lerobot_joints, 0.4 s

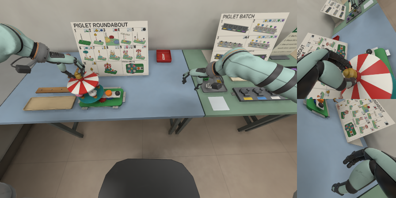R joints 61 72 -48 114 96 -65 26, 513 -196 122, -1 0 -100, 70 71 -1, 51, tips 13 8 105, 20 71 105, 5 71 106. L joints 48 84 -26 103 129 -78 -6, 504 319 190, 0 0 -100, -57 82 0, 19, tips 13 -24 104, 20 -56 105, 5 -56 105. Torso joints 193. Base. Head 1 46. Camera 169 3 519, 55 1 -84, 2 -100 0
{"right_j1.pos": 60.7, "right_j2.pos": 72.3, "right_j3.pos": -47.9, "right_j4.pos": 113.5, "right_j5.pos": 95.9, "right_j6.pos": -64.9, "right_j7.pos": 26.4, "right_grip.pos": 63, "right_thumb_x.pos": 12.9, "right_thumb_y.pos": 7.9, "right_thumb_z.pos": 104.6, "right_index_x.pos": 20.3, "right_index_y.pos": 70.7, "right_index_z.pos": 105.3, "right_middle_x.pos": 5.4, "right_middle_y.pos": 71.2, "right_middle_z.pos": 105.7, "left_j1.pos": 48.3, "left_j2.pos": 84.4, "left_j3.pos": -26.2, "left_j4.pos": 102.7, "left_j5.pos": 129.2, "left_j6.pos": -78.0, "left_j7.pos": -6.2, "left_grip.pos": 24, "left_thumb_x.pos": 12.7, "left_thumb_y.pos": -24.2, "left_thumb_z.pos": 104.0, "left_index_x.pos": 19.8, "left_index_y.pos": -56.1, "left_index_z.pos": 105.0, "left_middle_x.pos": 4.8, "left_middle_y.pos": -56.1, "left_middle_z.pos": 105.0, "t1.pos": 193.3, "forward.pos": 0.0, "left.pos": 0.0, "turn_left.pos": 0.0, "pan.pos": 1.0, "tilt.pos": 46.0}

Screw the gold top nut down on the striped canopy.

{"right_j1.pos": 60.6, "right_j2.pos": 72.6, "right_j3.pos": -47.8, "right_j4.pos": 113.9, "right_j5.pos": 95.9, "right_j6.pos": -64.8, "right_j7.pos": 26.5, "right_grip.pos": 63, "right_thumb_x.pos": 12.3, "right_thumb_y.pos": 7.6, "right_thumb_z.pos": 104.6, "right_index_x.pos": 20.3, "right_index_y.pos": 70.3, "right_index_z.pos": 105.3, "right_middle_x.pos": 5.3, "right_middle_y.pos": 71.4, "right_middle_z.pos": 105.7, "left_j1.pos": 57.9, "left_j2.pos": 74.8, "left_j3.pos": -30.2, "left_j4.pos": 87.6, "left_j5.pos": 150.8, "left_j6.pos": -106.5, "left_j7.pos": -29.8, "left_grip.pos": 5, "left_thumb_x.pos": 13.9, "left_thumb_y.pos": -36.6, "left_thumb_z.pos": 100.4, "left_index_x.pos": 19.0, "left_index_y.pos": -50.1, "left_index_z.pos": 103.3, "left_middle_x.pos": 5.1, "left_middle_y.pos": -50.2, "left_middle_z.pos": 102.9, "t1.pos": 193.3, "forward.pos": 0.0, "left.pos": 0.0, "turn_left.pos": 0.0, "pan.pos": 1.0, "tilt.pos": 46.0}
